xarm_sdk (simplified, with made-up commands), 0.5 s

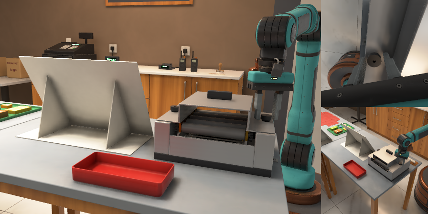R 691 147 110, 0 0 -100, 77 -64 0, 39. Camera 1440 533 296, -65 -73 -21, -75 67 3
arm.set_servo_cartesian([691.5, 146.8, 110.2, 179.9, 0.1, 50.2])
arm.set_gripper_position(301)

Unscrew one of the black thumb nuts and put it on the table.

arm.set_servo_cartesian([691.6, 146.8, 109.8, 179.9, 0.2, 61.7])
arm.set_gripper_position(0)
